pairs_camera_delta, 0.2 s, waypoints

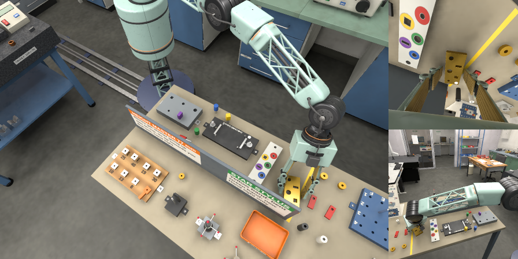R 379 229 876, -6 83 55, 97 18 -17, 73. Base. Camera 930, -6 -49 -87

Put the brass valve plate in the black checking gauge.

position x=+0 y=+0 z=+0 rotation rx=-0.1 ry=+0.0 rz=+0.0 grip=-26 | base forward=+0 left=+0 turn_left=+0.0
